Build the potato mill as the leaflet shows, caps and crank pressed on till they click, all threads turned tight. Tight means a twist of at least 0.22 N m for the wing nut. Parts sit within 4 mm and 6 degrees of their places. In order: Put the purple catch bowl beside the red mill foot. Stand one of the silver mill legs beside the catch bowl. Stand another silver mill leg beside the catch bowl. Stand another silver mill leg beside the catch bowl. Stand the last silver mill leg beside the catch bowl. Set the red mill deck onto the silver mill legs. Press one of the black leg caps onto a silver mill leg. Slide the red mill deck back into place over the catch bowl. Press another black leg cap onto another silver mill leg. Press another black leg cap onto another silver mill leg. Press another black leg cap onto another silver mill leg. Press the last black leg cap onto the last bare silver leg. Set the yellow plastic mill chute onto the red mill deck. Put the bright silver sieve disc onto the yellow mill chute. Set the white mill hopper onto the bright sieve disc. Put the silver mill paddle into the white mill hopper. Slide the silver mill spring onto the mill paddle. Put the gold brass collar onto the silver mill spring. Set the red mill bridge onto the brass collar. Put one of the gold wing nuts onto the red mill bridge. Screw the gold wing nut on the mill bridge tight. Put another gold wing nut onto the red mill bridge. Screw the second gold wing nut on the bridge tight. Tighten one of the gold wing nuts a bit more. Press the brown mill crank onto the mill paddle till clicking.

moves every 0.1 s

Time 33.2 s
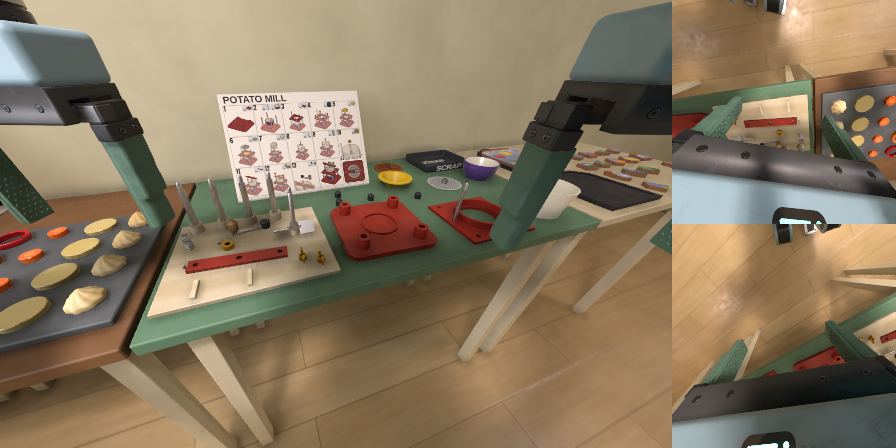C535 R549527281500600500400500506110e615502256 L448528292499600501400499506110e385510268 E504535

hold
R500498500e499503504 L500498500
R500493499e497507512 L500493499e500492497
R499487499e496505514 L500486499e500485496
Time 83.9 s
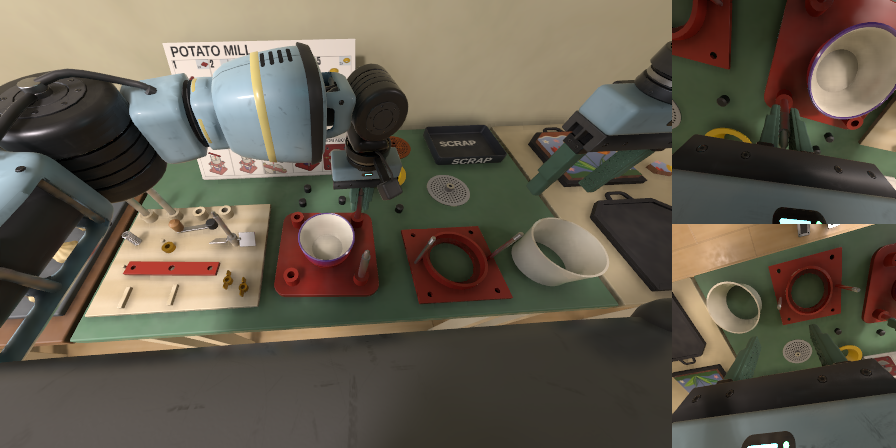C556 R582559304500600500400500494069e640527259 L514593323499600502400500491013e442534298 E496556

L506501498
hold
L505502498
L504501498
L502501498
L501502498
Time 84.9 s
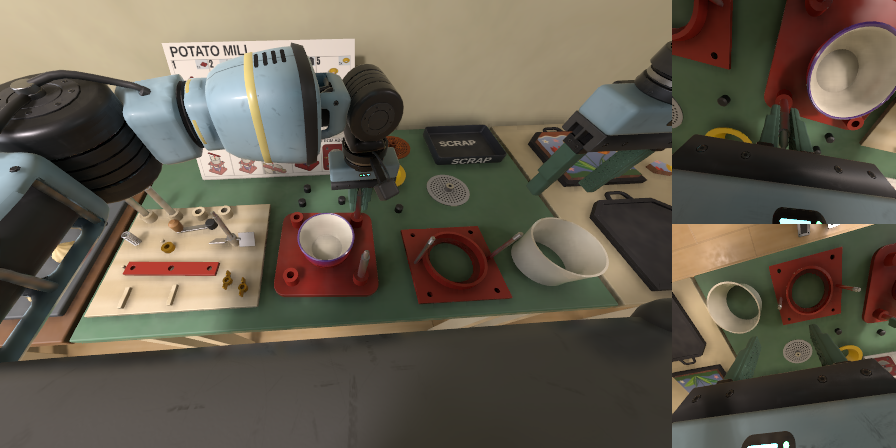C556 R582559304500600500400500494069e640527259 L513593323501600502400501492013e440535298 E496556

hold
hold
L500501499
L500502498
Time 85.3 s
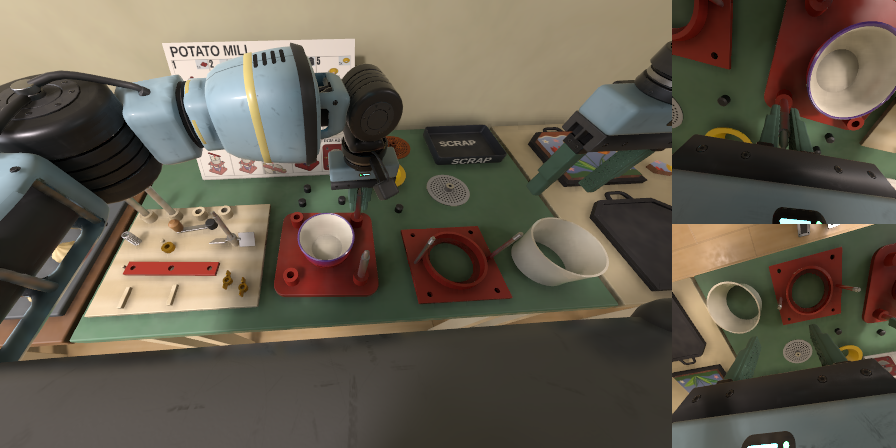C556 R582559304500600500400500494069e640527259 L513593323502600502400502492013e440535298 E496556

L501502498
L501502497
hold
hold
L501502498
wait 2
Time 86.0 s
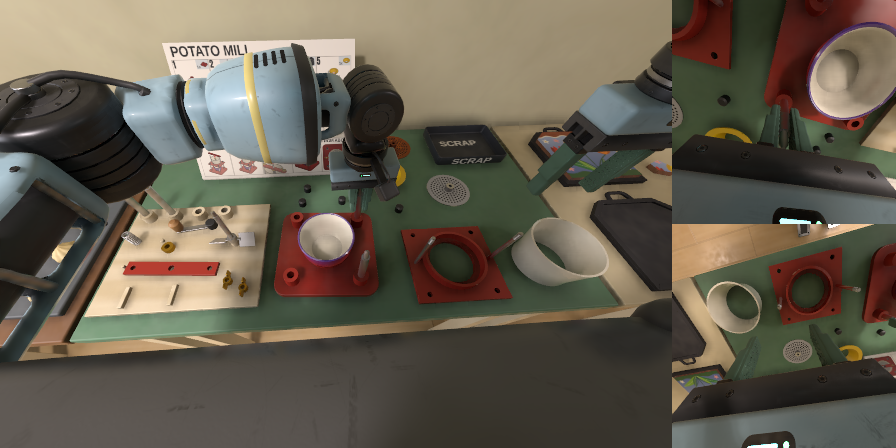C556 R582559304500600500400500494069e640527259 L513593323501600503400501492013e440535298 E496556

L500500500500500500500
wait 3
L500500500500500500513
hold
hold
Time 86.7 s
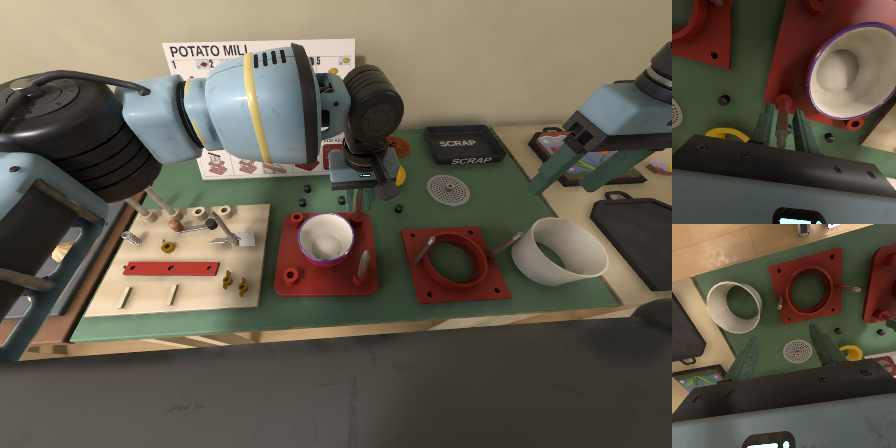C556 R582559304500600500400500494069e640527259 L513593323501600503400501492026e440535298 E496556

hold
hold
hold
hold
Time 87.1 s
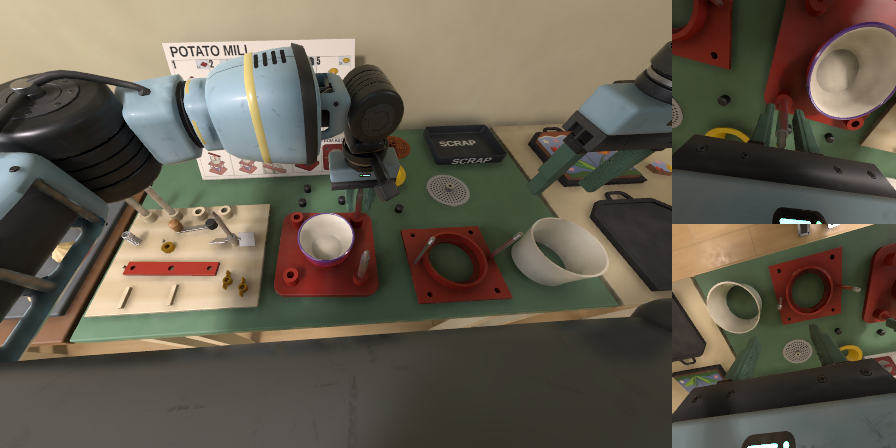C556 R582559304500600500400500494069e640527259 L513593323501600503400501492026e440535298 E496556

L501488499498501500500
L501474499
L500460499498500500500
L494455500498500501500
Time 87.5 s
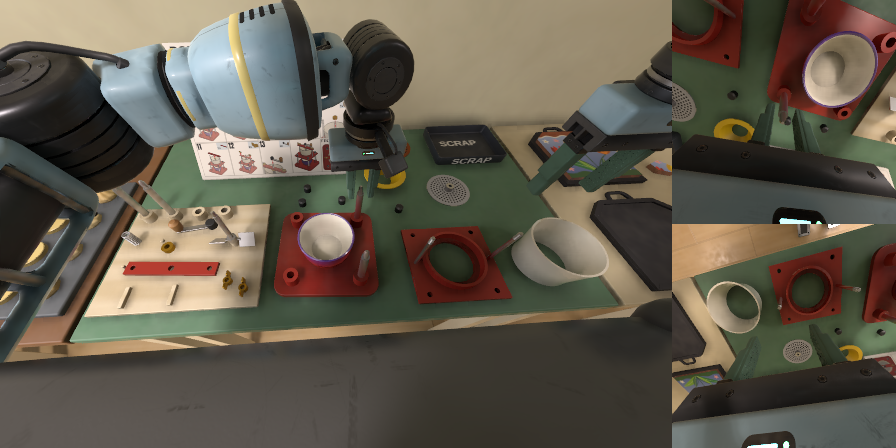C556 R582559304500600500400500494069e640527259 L513580323501600500400501492026e440530297 E496556

L476468501498500501500e481483497
L457485503e461490496
L448496503e452498494
L447498503500500500503e453501492
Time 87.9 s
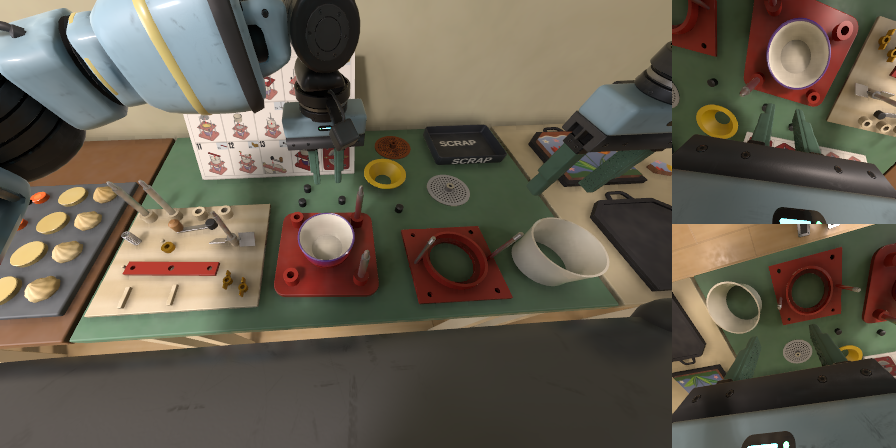C556 R582559304500600500400500494069e640527259 L495574324501600499400500492026e427525295 E496556

L448498503500501500500e454501489
L448499503e455502486
L448499503e458501484
L448499502
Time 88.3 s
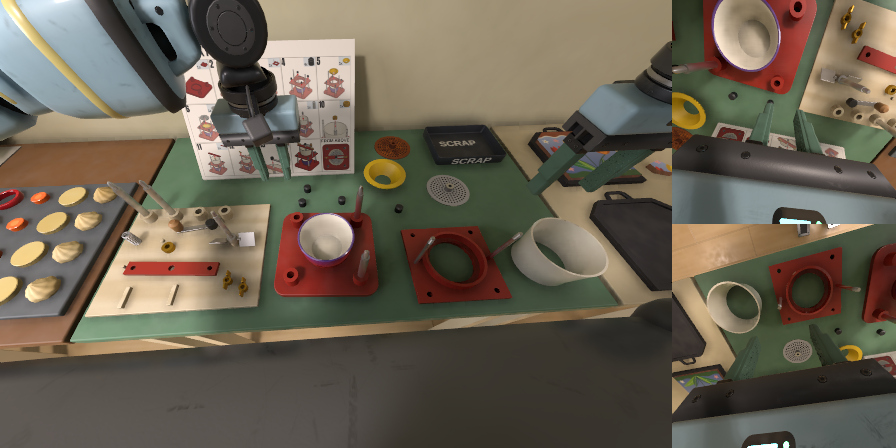C556 R582559304500600500400500494069e640527259 L472573325501600499400501493029e407526290 E496556

L447499502
L447499503
L448498504
L448498503500501500500
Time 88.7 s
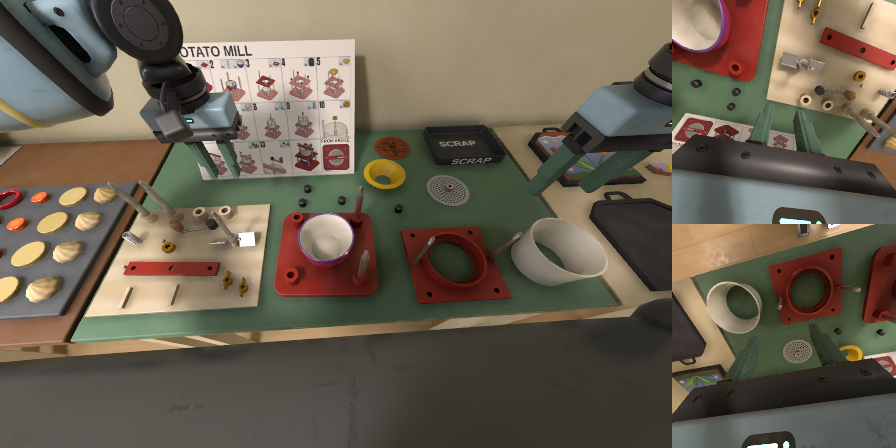C556 R582559304500600500400500494069e640527259 L448573326501600499400501493029e390528281 E496556

L448498503e471499476
L448498503500500501503
L448498503
L448498503500500500500
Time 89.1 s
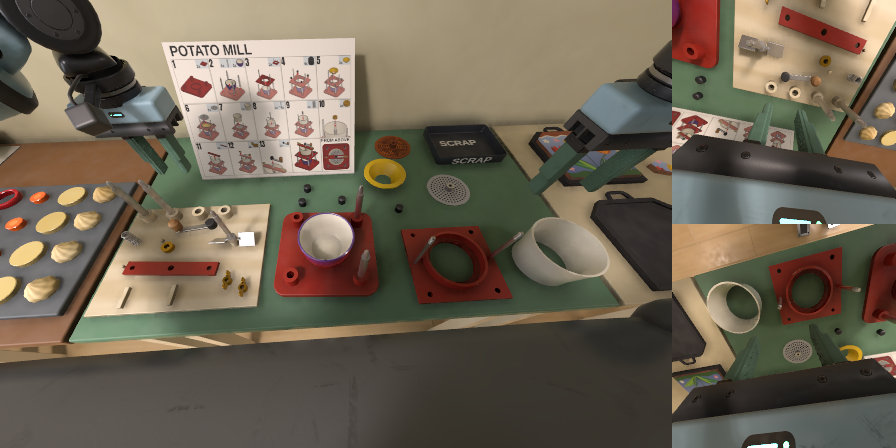C556 R582559304500600500400500494069e640527259 L425571327500600498400500494032e379528270 E496556

L447499503
L451500503
L465508502e490502487
L481515501
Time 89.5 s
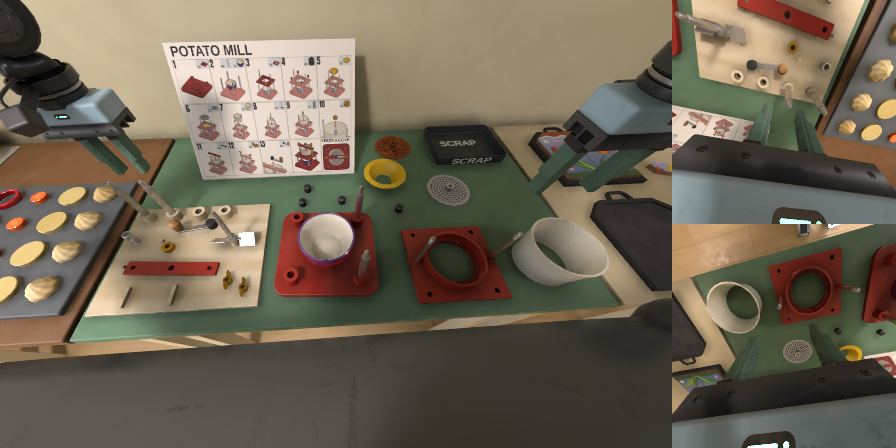C556 R582559304500600500400500494069e640527259 L407574328501600498400501494032e372531262 E496556

L493511501
hold
hold
hold
hold
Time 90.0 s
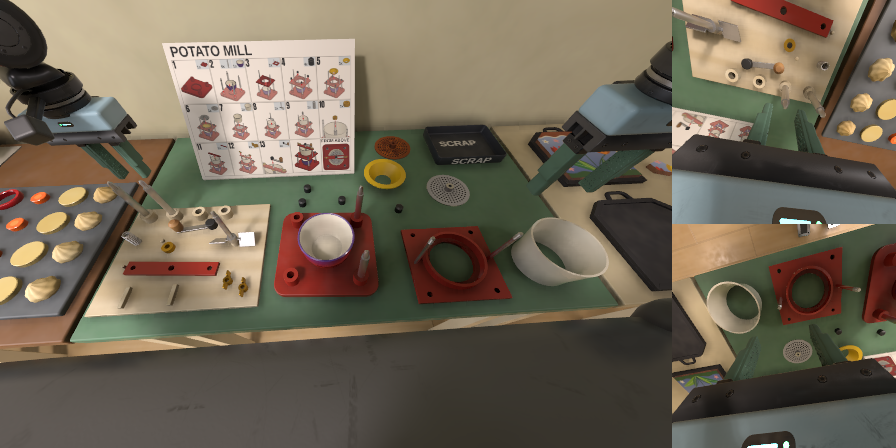C556 R582559304500600500400500494069e640527259 L406576328500600498400500494032e372532261 E496556

L500511499502501500500
L499522498
L498532498501500500500
L499536500
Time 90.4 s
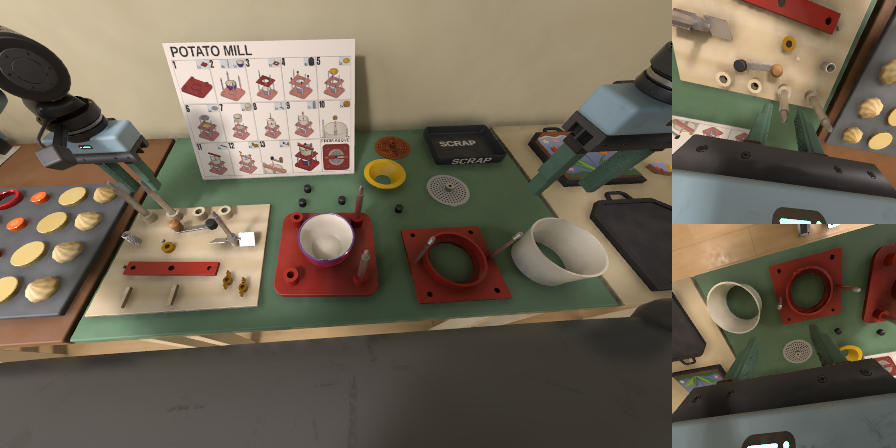C556 R582559304500600500400500494069e640527259 L406586328500600500400500494032e370535260 E496556

L500533500
L500524500
L500512500
hold
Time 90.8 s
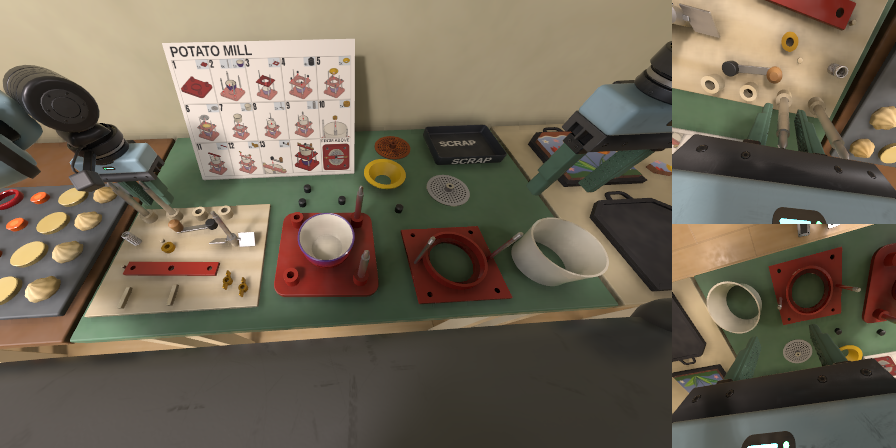C556 R582559304500600500400500494069e640527259 L406595328500600500400500494032e370539259 E496556

hold
L500499500500500500468
hold
hold
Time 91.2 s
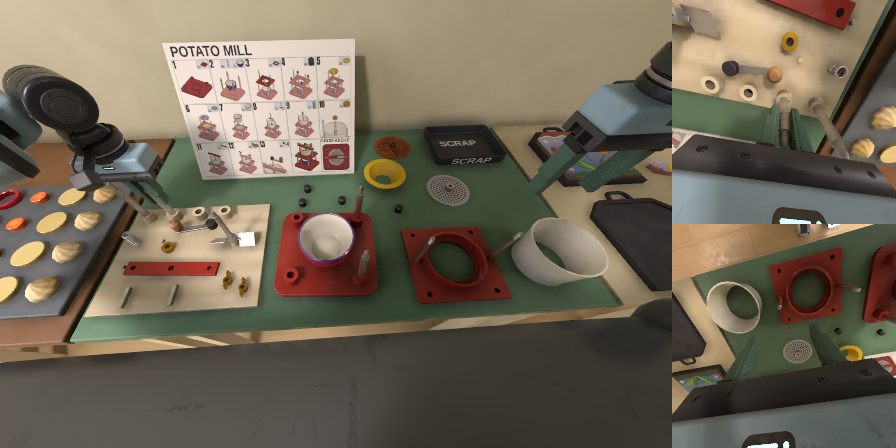C556 R582559304500600500400500494069e640527259 L406595328500600500400500494013e370539259 E496556

hold
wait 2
L501487499e500492500
L503472498
L510460495
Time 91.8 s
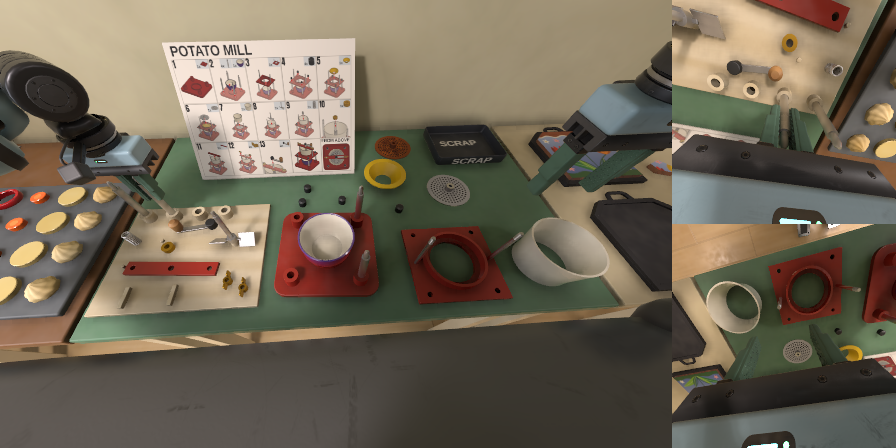C556 R582559304500600500400500494069e640527259 L406589327500600500400500494013e370536259 E496556

L518455491500500500500
L527459486
L535467481e505485506
L541474478e508486508
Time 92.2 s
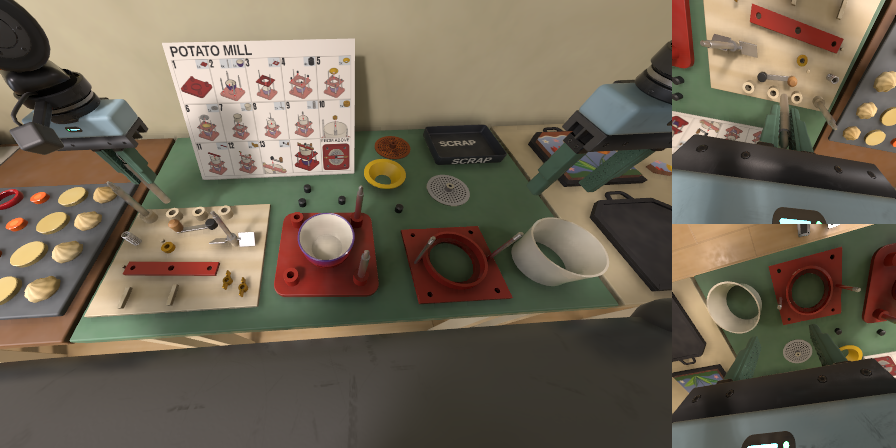C556 R582559304500600500400500494069e640527259 L417572321500600501400500494013e372530261 E496556

L542479477e509488510
L544481477e512488513
L544482477e514488515
L545488476499500500500e516487516
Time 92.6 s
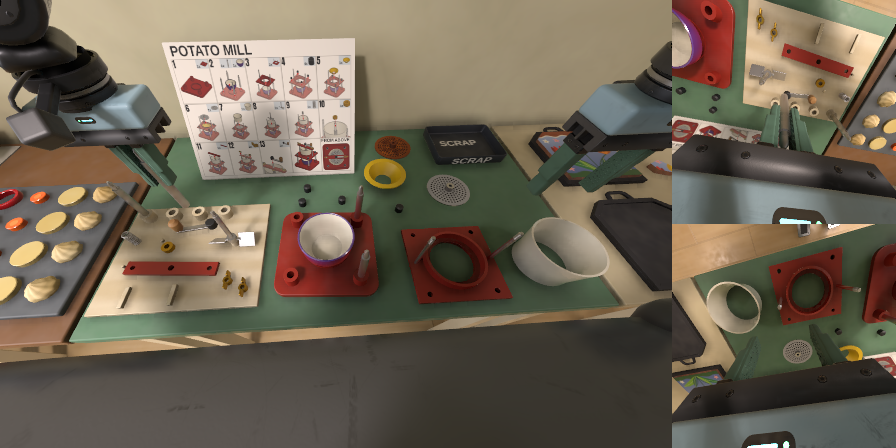C556 R582559304500600500400500494069e640527259 L436563311500600501400500494013e376525266 E496556

L546496476
L545506476
L545511476
L546514476
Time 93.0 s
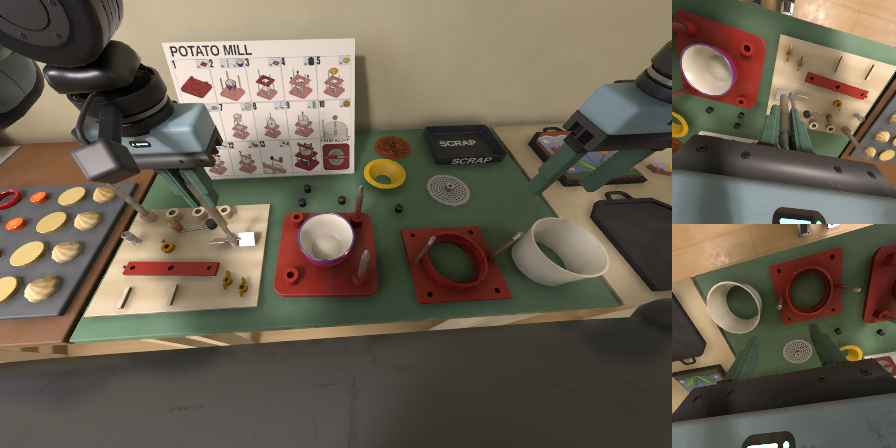C556 R582559304500600500400500494069e640527259 L457564301500600501400500494013e386521275 E496556

L545515477
L542519478
L537524480e529504520
L526529487e523508515
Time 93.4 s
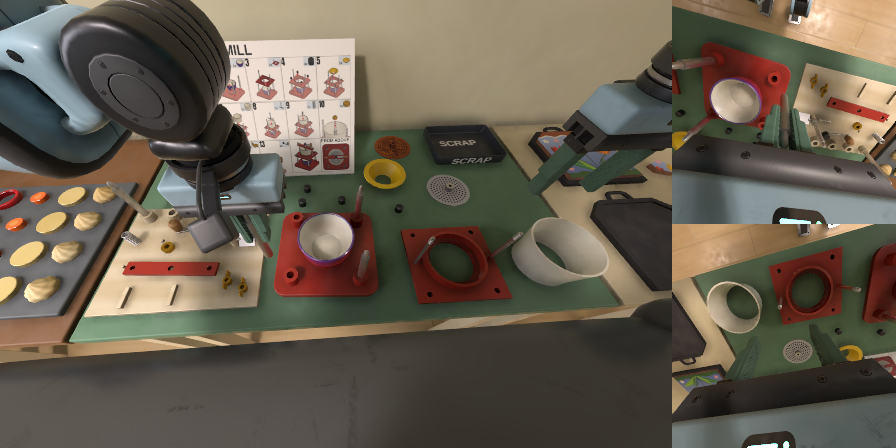C556 R582559304500600500400500494069e640527259 L475573291500600501400500494013e399522285 E496556

L516531492e514512511
L506526497
L501519499500500500500
L500510500
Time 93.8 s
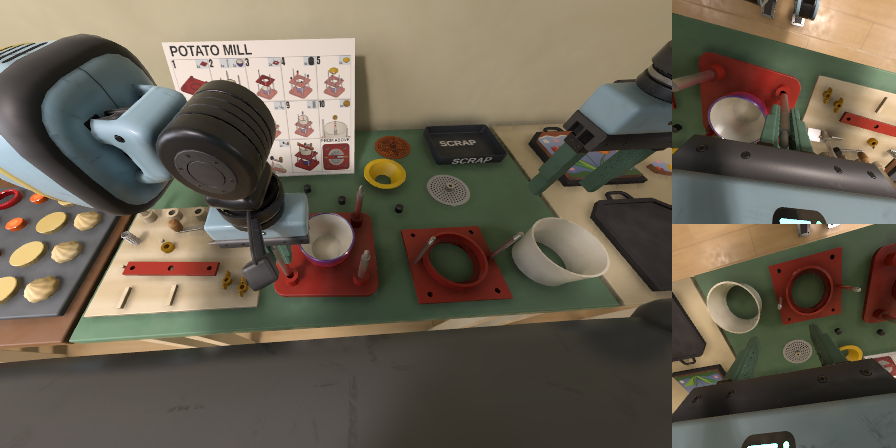C556 R582559304500600500400500494069e640527259 L479584289500600501400500494013e403527288 E496556

hold
hold
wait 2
L501500500
L502501500
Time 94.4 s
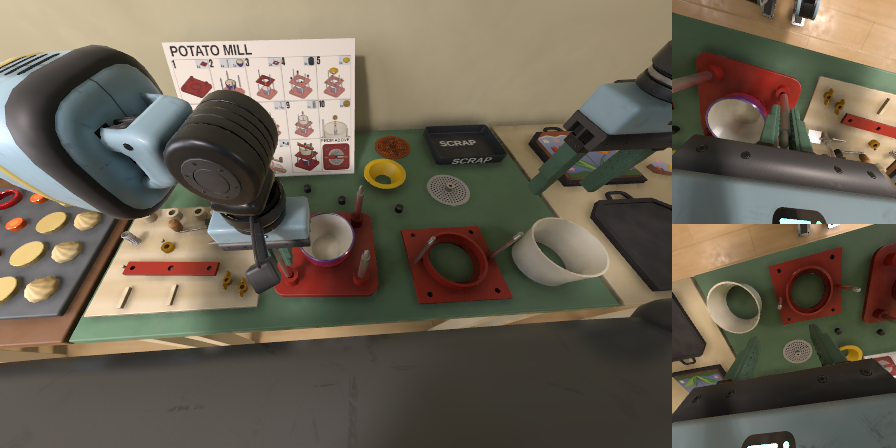C556 R582559304500600500400500494069e640527259 L480585289500600501400500494013e403528288 E496556

L502502500
L501503500
L500504500
L500504501
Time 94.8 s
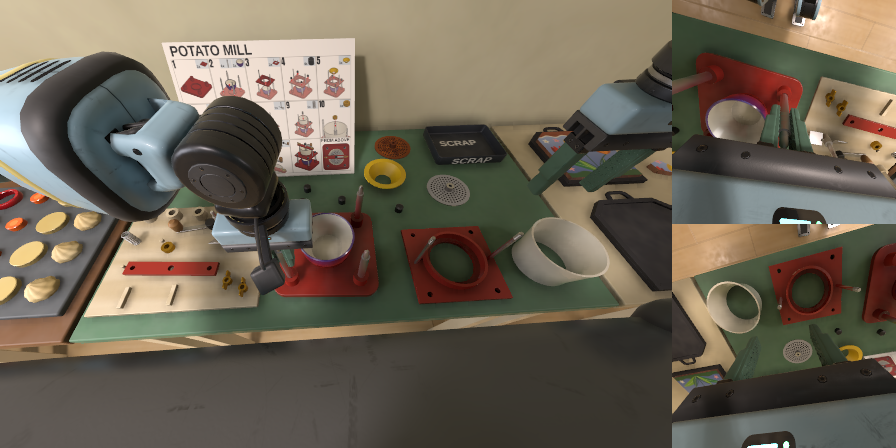C556 R582559304500600500400500494069e640527259 L480586289500600501400500494013e403529288 E496556

L500505501
L500505501
L500504500
hold
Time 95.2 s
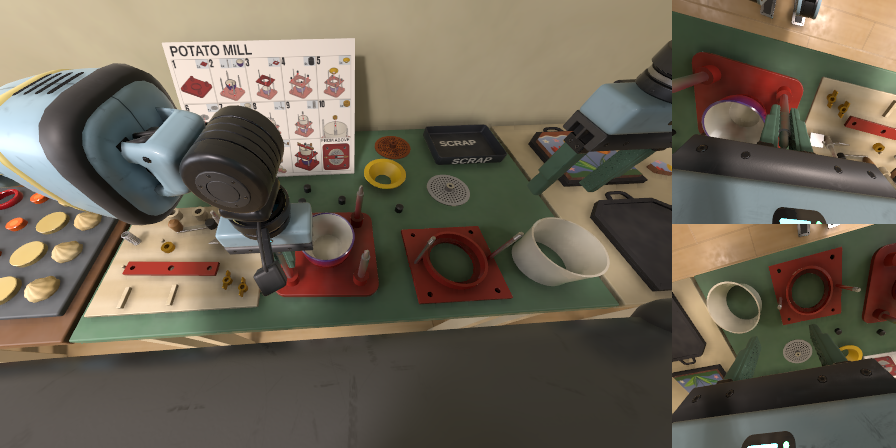C556 R582559304500600500400500494069e640527259 L480589289500600501400500494013e403530289 E496556

hold
hold
L500505500
L500510500
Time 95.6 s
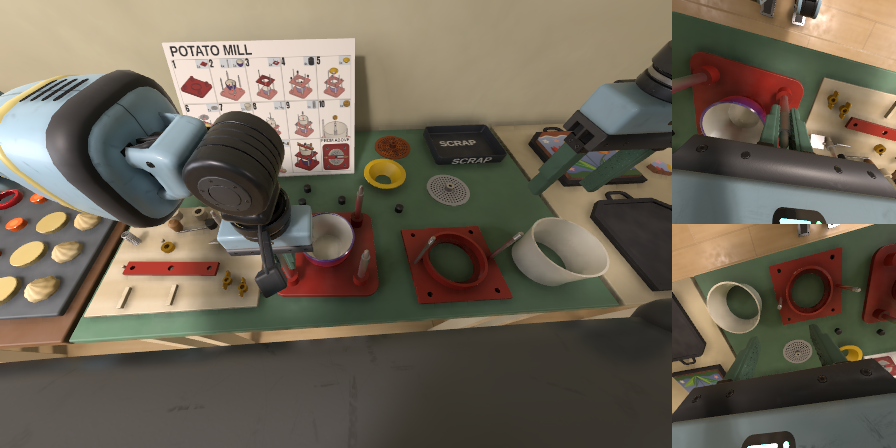C556 R582559304500600500400500494069e640527259 L480590289500600501400500494013e403531289 E496556

L500511500
L500510500
L500506500
L500502500
